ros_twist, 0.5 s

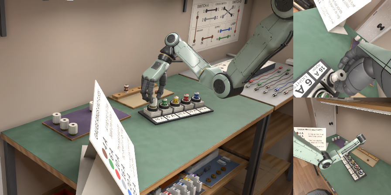R 586 -76 90, 0 0 -100, 23 97 0, 36, tips 19 28 149, 30 83 150, 8 84 150, -13 48 79. Base. Camera -130 1282 723, 45 -81 -38, -86 -51 8

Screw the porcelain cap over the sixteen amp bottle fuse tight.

twist: {linear: {x: -0.001, y: 0.000, z: -0.001}, angular: {x: 0.00, y: 0.00, z: -0.02}}
gripper: {position: 0.024}
thumb: {thumb_x: 0.000, thumb_y: 0.016, thumb_z: 0.000}
index: {index_x: 0.000, index_y: -0.013, index_z: 0.000}
middle: {middle_x: 0.000, middle_y: -0.011, middle_z: 0.000}
ring: {ring_x: 0.000, ring_y: 0.000, ring_z: 0.000}
cmd_vel: {linear: {x: 0.000, y: 0.000}, angular: {z: 0.000}}
